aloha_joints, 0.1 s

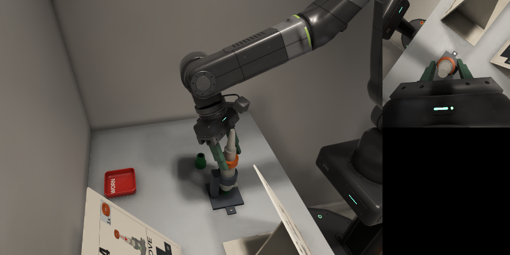R joints 4 39 72 18 87 43, 538 -26 149, -27 33 -91, 77 64 0, 54. Torso joints 481. Camera 752 417 652, -20 -74 -65, -97 26 0
[0.068, 0.680, 1.260, 0.313, 1.517, 0.746, 0.49, 0.481]

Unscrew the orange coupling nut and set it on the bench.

[0.115, 0.605, 1.365, 0.418, 1.339, 1.113, 0.49, 0.481]
